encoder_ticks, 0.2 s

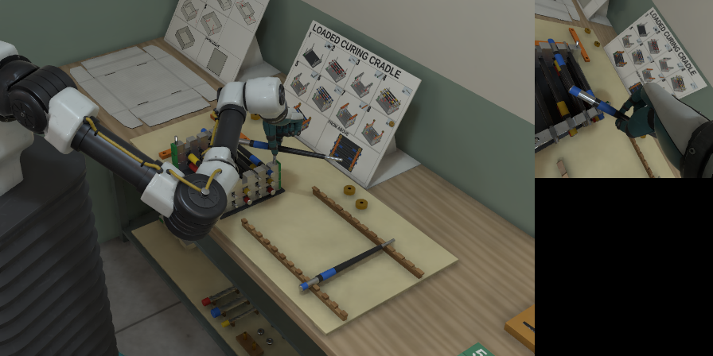R joints 4 61 115 55 -68 14, 465 -417 171, 0 -1 -100, 99 15 0, 3, tips 15 33 124, 17 57 125, 7 45 63, -10 42 56, -22 42 51. Torso joints 348. Base. Camera -793 -1117 1138, 70 40 -59, 50 -87 0
2098,2744,3351,2674,1277,2208,3,15,33,124,17,57,125,7,45,63,-10,42,56,-22,42,51,348,0,0,2048

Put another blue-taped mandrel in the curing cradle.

2011,2761,3475,2561,1260,2413,0,17,46,120,18,46,121,7,45,63,-11,43,56,-21,41,51,348,0,0,2048
